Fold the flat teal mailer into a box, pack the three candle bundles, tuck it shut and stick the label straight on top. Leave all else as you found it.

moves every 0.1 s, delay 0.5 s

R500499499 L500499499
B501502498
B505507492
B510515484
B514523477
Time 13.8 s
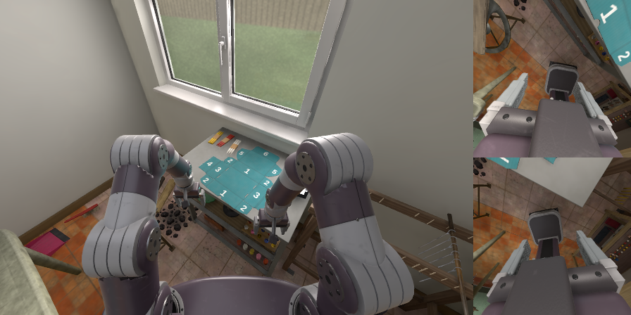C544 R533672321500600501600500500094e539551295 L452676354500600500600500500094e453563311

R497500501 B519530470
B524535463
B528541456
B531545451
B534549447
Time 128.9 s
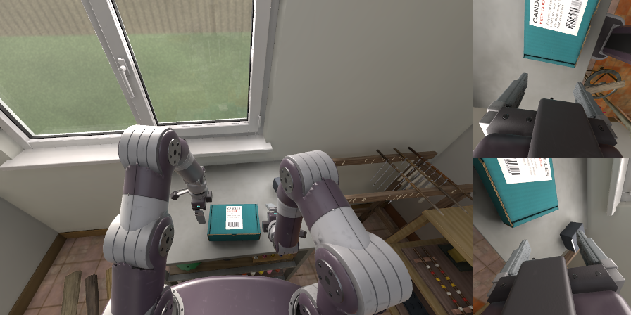C544 R536676338498571571499429571094e536567302 L467673344500600500502500400094e462556309

hold
hold
hold
hold
hold
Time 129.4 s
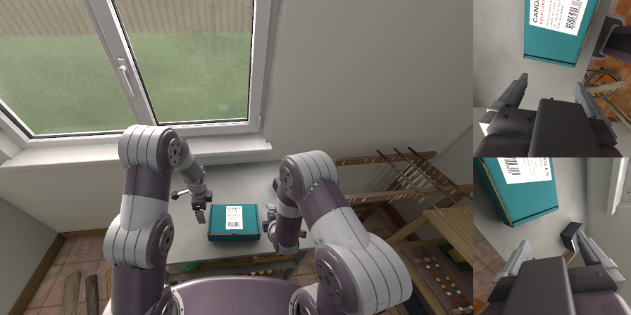C544 R536676338498571571499429571094e536567302 L467673344500600500502500400094e462556309

hold
hold
hold
hold
hold
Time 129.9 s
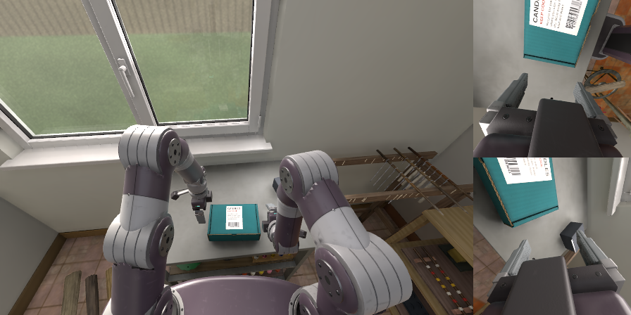C544 R536676338498571571499429571094e536567302 L467673344500600500502500400094e462556309

done
